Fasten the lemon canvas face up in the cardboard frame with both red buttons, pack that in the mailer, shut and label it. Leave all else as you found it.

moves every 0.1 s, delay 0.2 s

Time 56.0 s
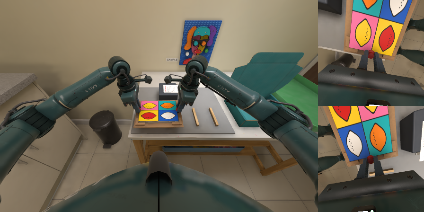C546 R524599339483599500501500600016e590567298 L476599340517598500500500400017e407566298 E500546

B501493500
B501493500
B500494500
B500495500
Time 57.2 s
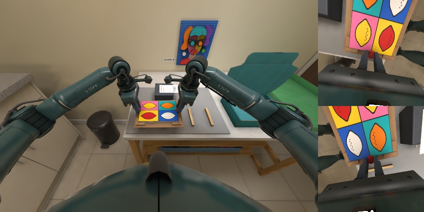C546 R524599339483599500501500600016e590567298 L476599340517598500500500400017e408566298 E500546

B500498500
B500498500
B500498500
B500497500
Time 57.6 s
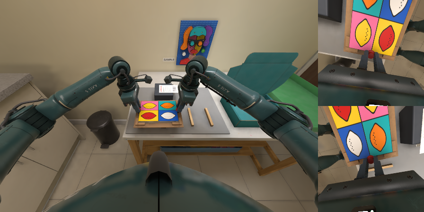C546 R524599339483599500501500600016e590567298 L476599340517598500500500400017e408566298 E500546

B500497500
B500496500
B500496500
B500496500
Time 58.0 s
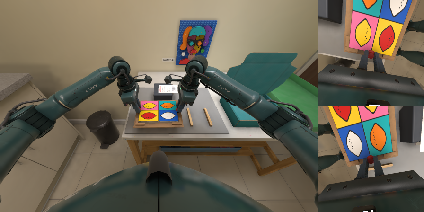C546 R524599339483599500501500600016e590567298 L476599340517598500500500400017e407566298 E500546

B500496500
B500496500
B501496500
B501495500
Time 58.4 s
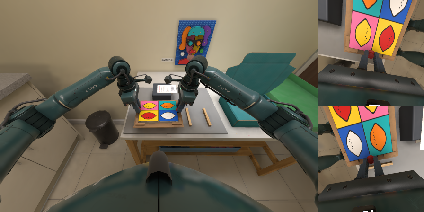C546 R524599339483599500501500600016e590567298 L476599340517598500500500400017e408566298 E500546

B500495500
B500495500
B500495500
B500494500
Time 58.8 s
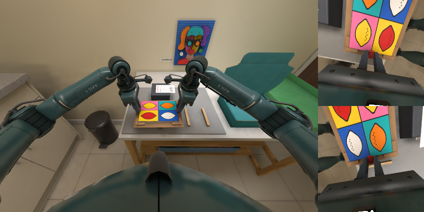C546 R524599339483599500501500600016e590567298 L476599340517598500500500400017e407566298 E500546

B500494500
B500495500
B500495500
B500494500
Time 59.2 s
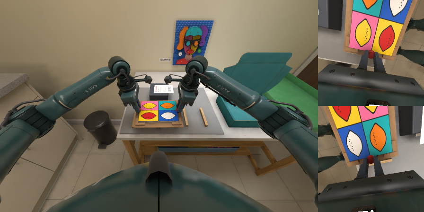C546 R524599339483599500501500600016e590567298 L475599340517598500500500400017e407566298 E500546

B500494500
B500495500
B501495500
B501495500
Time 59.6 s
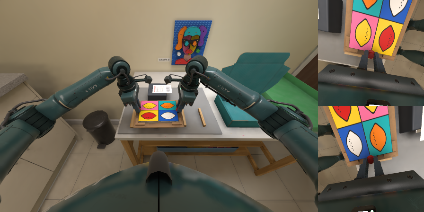C546 R524599339483599500501500600016e590567298 L475599340517599500500500400017e407566298 E500546

B500495500
B500495500
B500495500
B500495500
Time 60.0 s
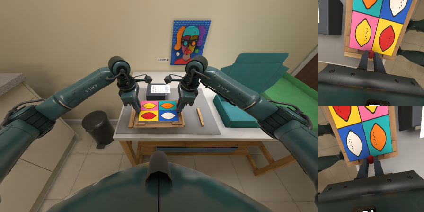C546 R524599339483599500501500600016e590567298 L476599340517598500500500400017e407566298 E500546

B500495500
B500496500
B500496500
B500496500
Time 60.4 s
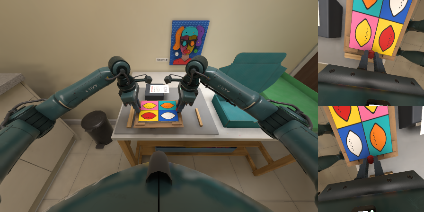C546 R524599339483599500501500600016e590567298 L476599340517598500500500400017e407566298 E500546

B500497500
B500497500
B500497500
hold
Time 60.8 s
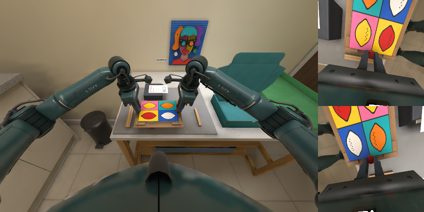C546 R524599339483599500501500600016e590567298 L475599340517599500500500400017e407566298 E500546

B500498499
hold
B500498500
hold
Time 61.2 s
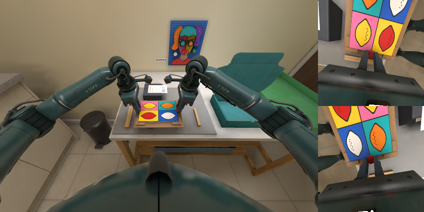C546 R524599339483599500501500600016e590567298 L476599340517598500500500400017e408566298 E500546

hold
B501499500
B501495500
B500486500
B500478500
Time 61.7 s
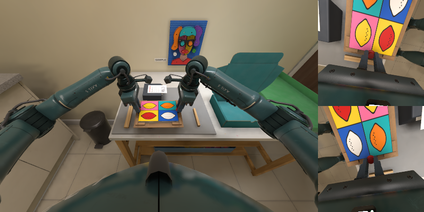C546 R524599339483599500501500600016e590567298 L476599340517598500500500400017e408566298 E500546

B501473500
B501473500
B501476500
B501482500
